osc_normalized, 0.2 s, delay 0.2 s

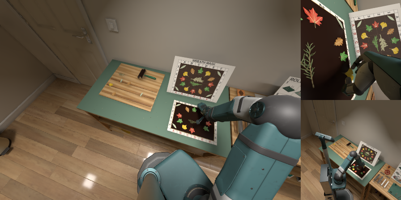R 489 299 35, 37 -23 -90, 36 93 -8, 18, tips 17 23 107, 17 69 108, 7 43 70. Base. Head 58 60. Camera -25 229 788, 27 42 -87, 85 -53 0

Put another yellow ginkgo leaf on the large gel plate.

[0.003, -0.005, -0.030, 0.000, 0.000, 0.000, 0.65, 0.000, 0.000, 0.000, 0.000, 0.000, 0.000, 0.000, 0.000, 0.000, 0.000, 0.000, 0.000, 0.000, 0.000]
